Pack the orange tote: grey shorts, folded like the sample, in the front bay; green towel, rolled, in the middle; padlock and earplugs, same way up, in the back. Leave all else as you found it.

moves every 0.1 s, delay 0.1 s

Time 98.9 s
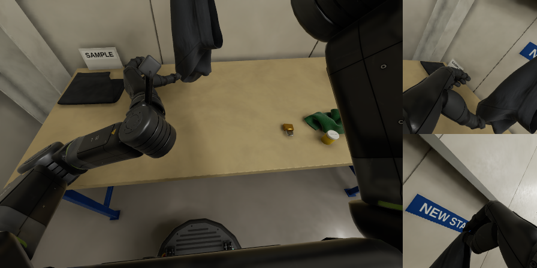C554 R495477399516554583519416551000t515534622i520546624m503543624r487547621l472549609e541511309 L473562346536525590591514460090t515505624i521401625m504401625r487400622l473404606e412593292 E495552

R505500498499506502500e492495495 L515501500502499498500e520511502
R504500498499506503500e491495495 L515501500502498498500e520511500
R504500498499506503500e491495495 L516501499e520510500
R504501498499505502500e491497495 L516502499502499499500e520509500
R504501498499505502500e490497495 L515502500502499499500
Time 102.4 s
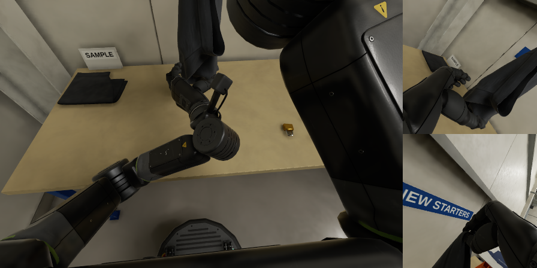C554 R501480398533562571544423546000t515534622i520546624m503543624r487547621l472549609e520508299 L497566348529513595595509470090t515505624i521401625m504401625r487400622l473404606e445608289 E495552

R501498498
hold
hold
hold
hold
hold
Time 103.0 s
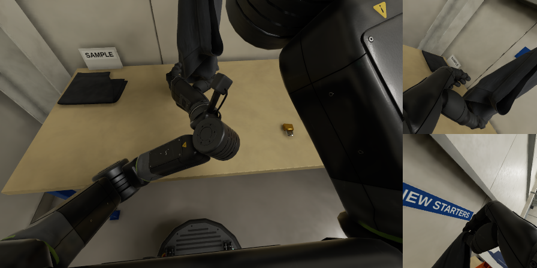C554 R501480398533562571544423546000t515534622i520546624m503543624r487547621l472549609e520508299 L497566348529513595595509470090t515505624i521401625m504401625r487400622l473404606e445608289 E495552

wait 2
L503497500500499500500e503496504
L507496503500497499500e507490508
L511495506499496499500e511484513
L513494508499495499500e513480516
L514493511499494499500e515478517
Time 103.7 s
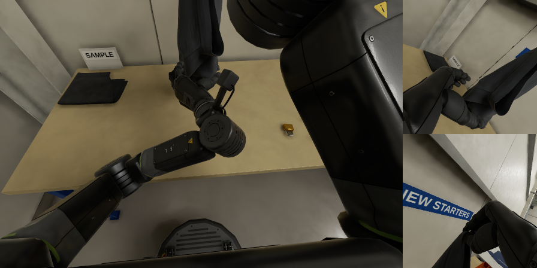C554 R501480398533562572544423546000t515534622i520546624m503543624r487547621l472549609e520508299 L499565349526513596596507473090t515505624i521401625m504401625r487400622l473404606e448604292 E495552

L514492513500494498500e518478514
L513493514500494499500e518481510
L512494515499495499500e515483508
L510494517e510483509
L508495518e504482510
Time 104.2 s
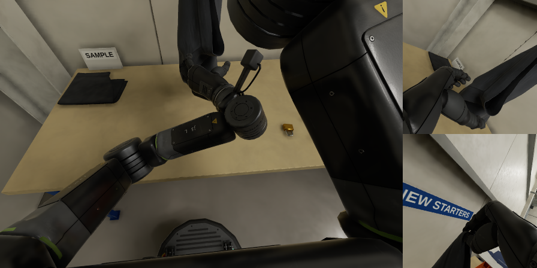C554 R501480398533562571544423546000t515534622i520546624m503543624r487547621l472549609e520508299 L505562357516514598598505483090t515505624i521401625m504401625r487400622l473404606e456594298 E495552

L505496519500500500500e500482511
L504497519e499481510
L503497519e498481509
L503497519e497481509
L502498518e497482508
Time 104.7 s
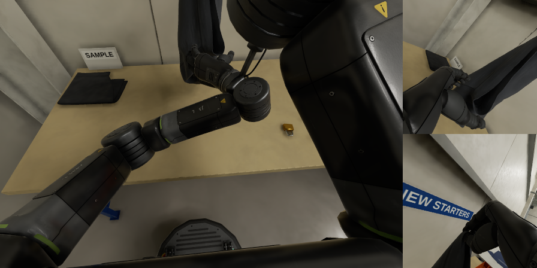C554 R501480398533562572544423546000t515534622i520546624m503543624r487547621l472549609e520508299 L509561367515514598599505484090t515505624i521401625m504401625r487400622l473404606e457585303 E495552

L500499516e497482508
L499498513e497486506
L499499509e498491504
Le499495502
hold
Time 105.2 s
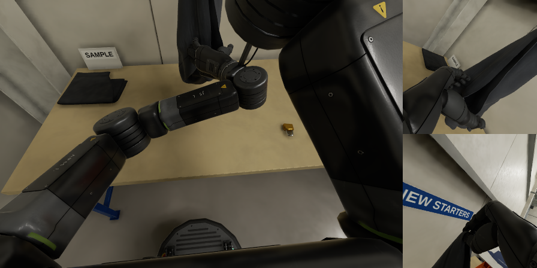C554 R501480398533562571544423546000t515534622i520546624m503543624r487547621l472549609e519508298 L509560375515514598599505484090t515505624i521401625m504401625r487400622l473404606e455577306 E495552

hold
hold
L500499499
hold
hold
hold
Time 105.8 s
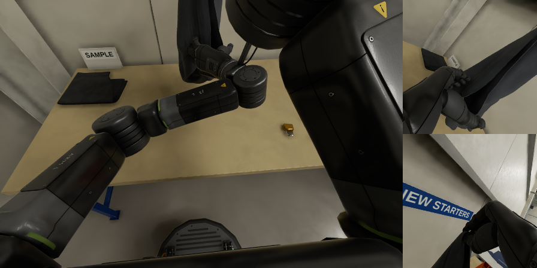C554 R501480398533562571544423546000t515534622i520546624m503543624r487547621l472549609e519508299 L509560375515514598599505484090t515505624i521401625m504401625r487400622l473404606e455576306 E495552

hold
hold
hold
hold
hold
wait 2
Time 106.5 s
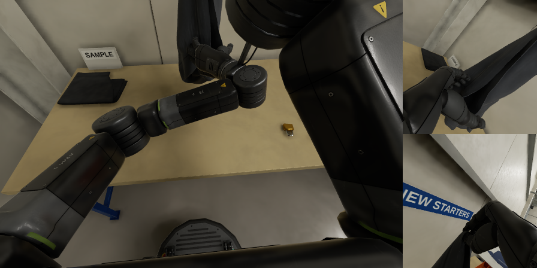C554 R501480398533562571544423546000t515534622i520546624m503543624r487547621l472549609e519508299 L509560375515514598599505484090t515505624i521401625m504401625r487400622l473404606e455576306 E495552

hold
hold
L499498499t500497500i500503500m500503500r500502500l499503502
Lt500495500i500505500m500506500r500504500l499505502e497495502
L498498499t500495500i500505500
L498498500t500495500i500505500m500506500r500504500l500504501e496491503
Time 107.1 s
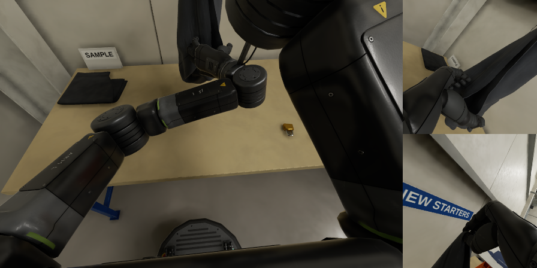C554 R501480398533562571544423546000t515534622i520546624m503543624r487547621l472549609e519508299 L509560375516514598599505484082t515502624i521405625m504405625r487403622l472408608e455576307 E495552

L498499500t500495500i500505500m500505500r500504500l500507501e496491503
L498498500t500495500i500505500m500505500r500504500l500507501e496491503
L498499499t500496500i500505500m500505500r500504500l500506500e496493502
L498498499t500496500i500505500m500505500r500504500l500505500e497493502
L498499499t500496500i500505500m500505500r500504500l500505500e497496501
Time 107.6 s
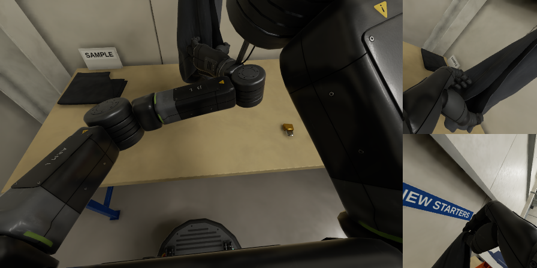C554 R501480398533562571544423546000t515534622i520546624m503543624r487547621l472549609e520508299 L508560376515514598599505484068t515495624i521412625m504413625r487409622l473417609e453572308 E495552

Lt500496500i500505500m500505500r500504500l500505500
L498498499t500496500i500505500m500505500r500505500l500505500
L498498500t500496500i500505500m500505500r500505500l500505500
Lt500496500i500505500m500505500r500505500l500505500
L498499500t500496500i500505500m500505500r500505500l500505500
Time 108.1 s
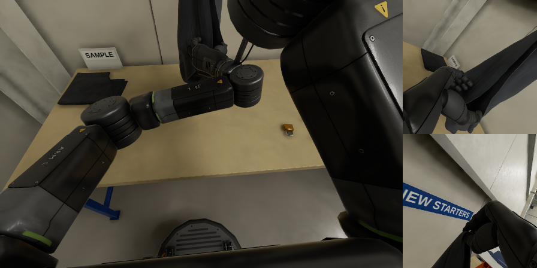C554 R501480398533562571544423546000t515534622i520546624m503543624r487547621l472549609e520508299 L507560376516514598599505484054t515489624i521420625m504420625r488416622l472425609e452571309 E495552

Lt500496500i500505500m500505500r500505500l500505500
L498499499t500495500i500505500m500504500r500505500l500505500
L498498499t500495500i500505500m500504500r500505500l500505500
Lt500495500i500505500m500504500r500505500l500505500
Lt500495500i500505500m500504500r500505500l500505500
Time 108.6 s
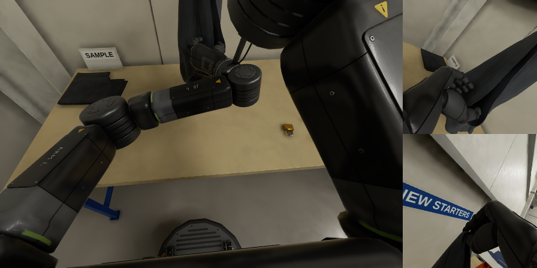C554 R501480398533562571544423546000t515534622i520546624m503543624r487547621l472549609e520508299 L506560377516514598599505484041t515483624i521428625m504427625r488423622l472432609e451571309 E495552

L500499499t500495500i500505500m500504500r500505500l500505500
Lt500495500i500505500m500504500r500506500l500505500
Lt500495500i500505500m500504500r500506500l500505500
Lt500495500i500505500m500504500r500506500l500505500
Lt500495500i500505500m500504500r500506500l500505500
